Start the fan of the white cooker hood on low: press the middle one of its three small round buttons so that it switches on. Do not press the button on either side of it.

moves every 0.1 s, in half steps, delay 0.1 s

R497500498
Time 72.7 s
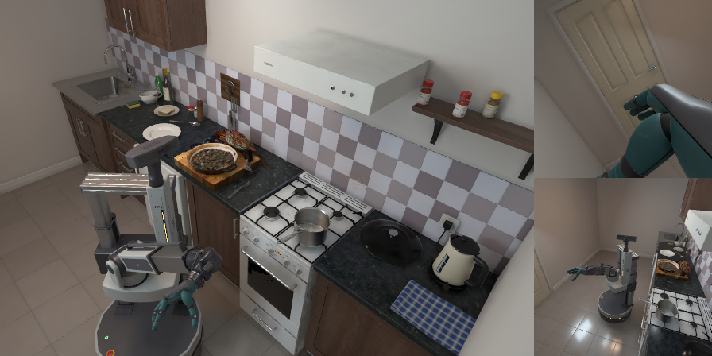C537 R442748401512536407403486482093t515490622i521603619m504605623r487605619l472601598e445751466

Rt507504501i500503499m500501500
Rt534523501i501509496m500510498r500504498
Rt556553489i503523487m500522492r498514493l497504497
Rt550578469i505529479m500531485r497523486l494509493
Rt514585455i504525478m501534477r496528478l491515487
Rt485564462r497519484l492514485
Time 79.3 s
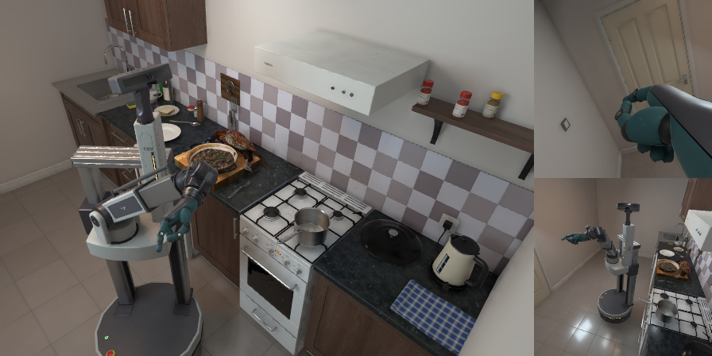C537 R455672411537549421413488452000t533578594i529610616m505529574r492526568l481529565e443670475

R543500539512464504500
R544500542510464503500
R545500543509462501500
R544498545509462501500
R545496547508464499500
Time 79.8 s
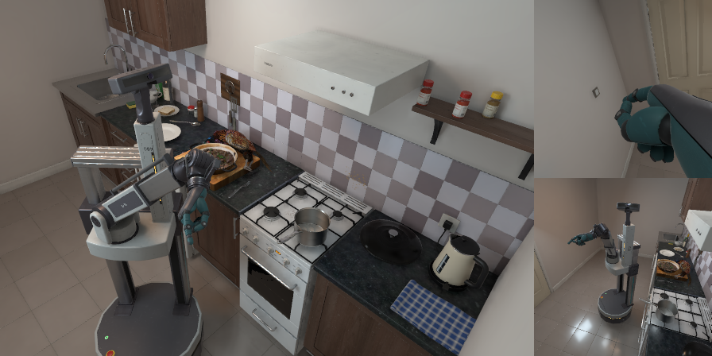C537 R471673425561557445437492423000t533578594i529610616m505529574r492526568l481529565e439665485

R545496550507464498500
R545494550506462499500
R546494553504462498500
R544492555504462495500
R545492557504462495500
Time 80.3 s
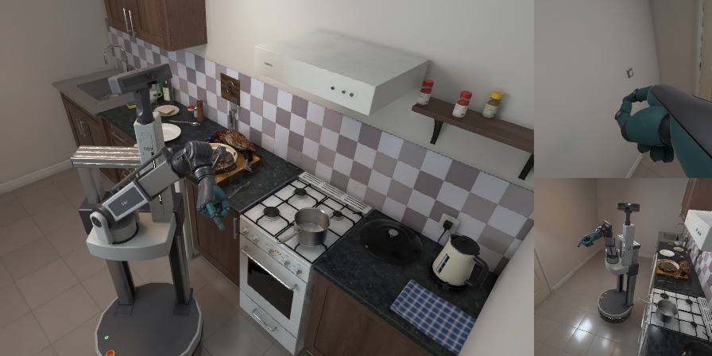C537 R483672440575558468464496407000t533578594i529610616m505529574r492526568l481529565e437663490

R544490559502462494500
R542488561500462493500
R541488562500462493500
R542486565500464490500
R543484566499464487500
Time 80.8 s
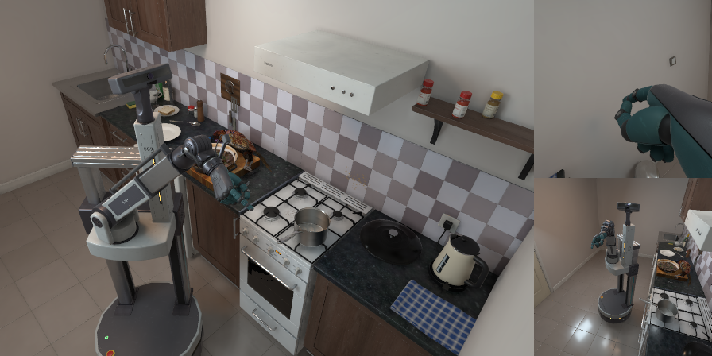C537 R497669459584554497498498400000t533578594i529610616m505529574r492526568l481529565e436663495

R542484568499464487500
R543482571498464486500
R540480571497464483500
R539478575499466482500
R539476575499468482500
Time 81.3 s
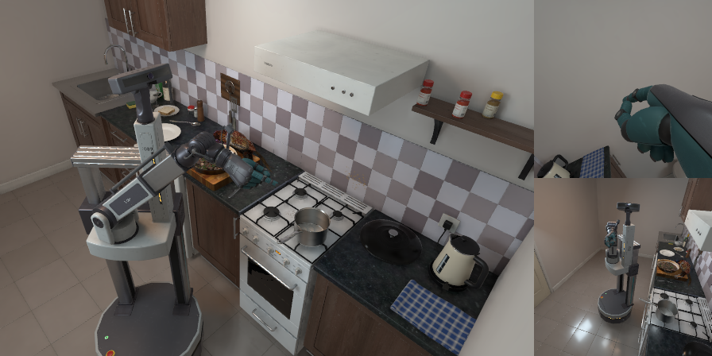C537 R510663483587542527532493406000t533578594i529610616m505529574r492526568l481529565e439664501

R540476578497468480500
R540474581499468477500
R540474581499470477500
R542472585499470474500
R539470585502472474500
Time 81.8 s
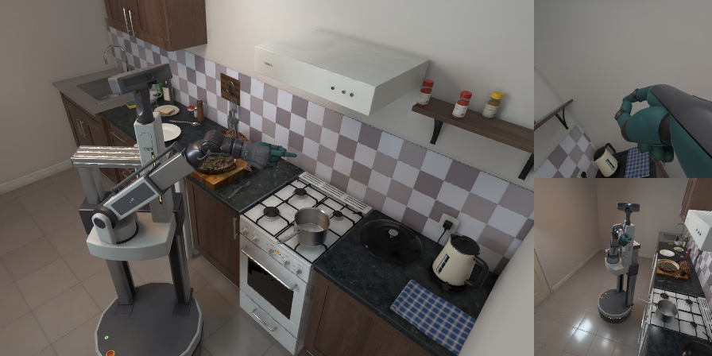C537 R521657505583528548554483417000t533578594i529610616m505529574r492526568l481529565e444667507

R539470585503476475500
R541472587503478475500
R544472586504480474500
R545474585505484476500
R546476586506486478500
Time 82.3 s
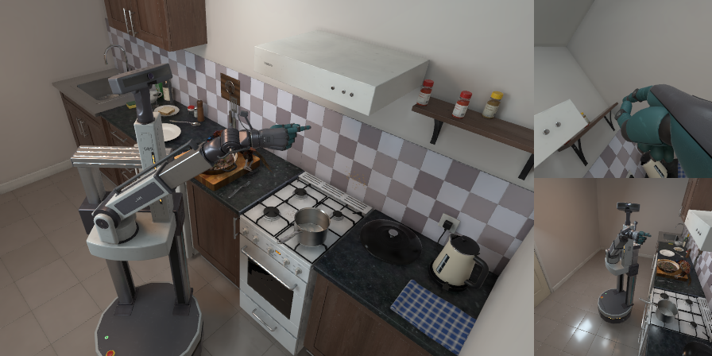C537 R533648530575509565564471429000t533578594i529610616m505529574r492526568l481529565e456670518

R548478584507488480500
R550482578506490485500
R546484573505492486500
R541490562504496491500
R534492552503498492500
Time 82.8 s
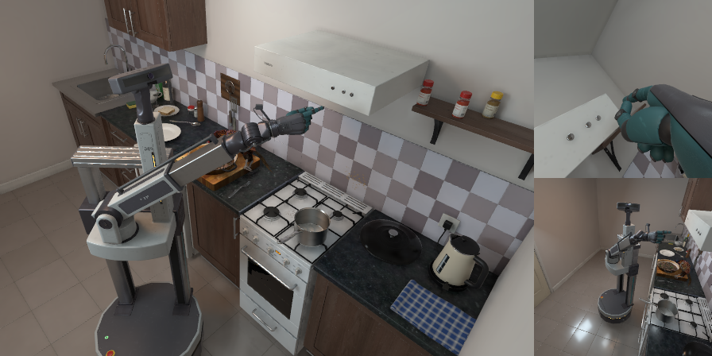C537 R547643553569495572566464434000t533578594i529610616m505529574r492526568l481529565e472672534

R527494542
R522498531500498497500
R515498521
R509496511501498498500
R502496504
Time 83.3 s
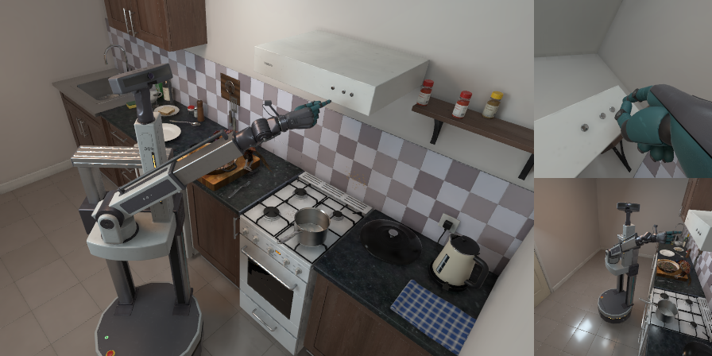C537 R554642563568492573566462435000t533578594i529610616m505529574r492526568l481529565e480673543

R498498499
hold
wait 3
R495496494
R493496492
hold
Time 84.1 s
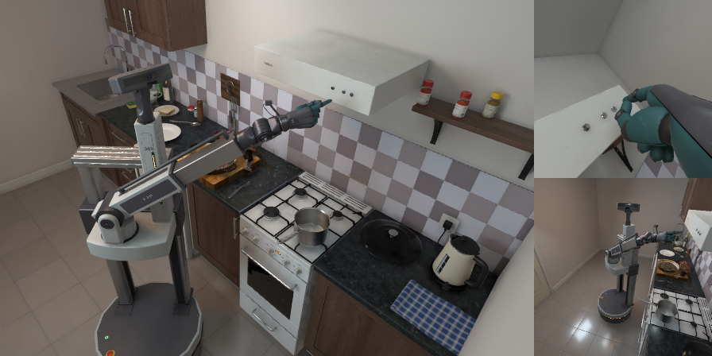C537 R554642564568492573566462435000t533578594i529610616m505529574r492526568l481529565e481673543

hold
R498496499
R505494504
R512492511
R520492517
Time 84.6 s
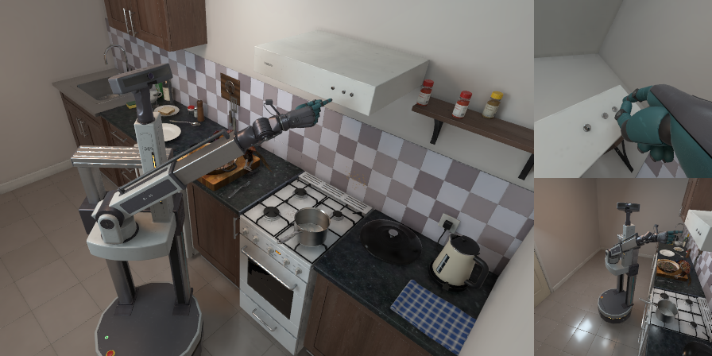C537 R555642565568492573566462435000t533578594i529610616m505529574r492526568l481529565e482673544

R525490523
R527490524
R525492523
R522494521
R519494519
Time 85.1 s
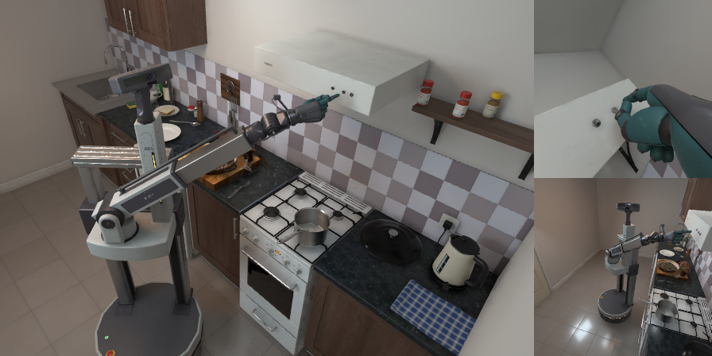C537 R563640572568492573566462435000t533578594i529610616m505529574r492526568l481529565e490670551

R514496515
R512498511
R507498508
R504496505
R503496502
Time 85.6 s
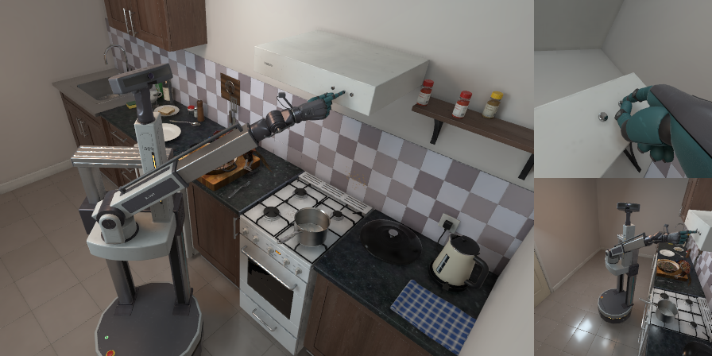C537 R567639576568492573566462435000t533578594i529610616m505529574r492526568l481529565e493670554

R505498504
R503498502
R502498501i500501499
R502498501
R503498502
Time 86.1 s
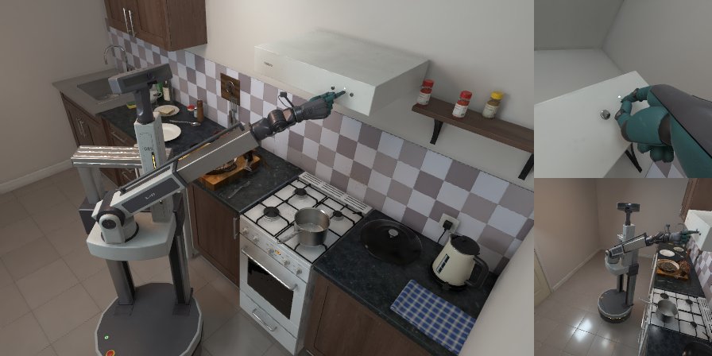C537 R568639577568491573565462435000t533578594i529611615m505529574r492526568l481529565e495670555

hold
Ri500499501
hold
Ri499499501
R498498499
R490498493
